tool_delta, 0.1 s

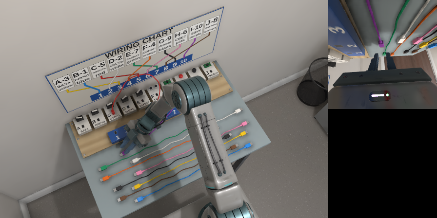R -151 1307 443, -59 68 -44, 59 -1 -81, 22. Base. Camera 1358, 1 90 43, 100 -1 0

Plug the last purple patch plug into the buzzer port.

R506500503499498499500 B500500500
